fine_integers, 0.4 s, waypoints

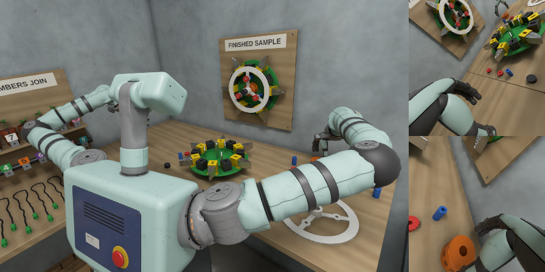R 657 -386 910, 0 1 -100, 90 44 1, 73, tips 13 -4 105, 20 82 106, 6 82 106. L 468 366 1020, -1 -1 -100, -82 57 0, 49, tips 13 -9 104, 20 -70 105, 5 -70 105. Base. Camera -178 -394 1363, 77 49 -41, 49 -87 -11
65657,-38589,90952,-16595,-26653,-120,7273,1287,-351,10459,2028,8154,10551,575,8210,10572,46824,36646,101952,14448,-27796,21,4851,1276,-879,10435,2003,-6982,10547,542,-6996,10520,0,0,0

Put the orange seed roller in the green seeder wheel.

65690,-38568,90503,-16607,-26682,-96,7049,1291,-95,10461,2031,7964,10549,578,8021,10571,46816,36702,101925,14445,-27798,28,4842,1273,-850,10521,2004,-6978,10551,545,-7004,10516,-1,-1,12
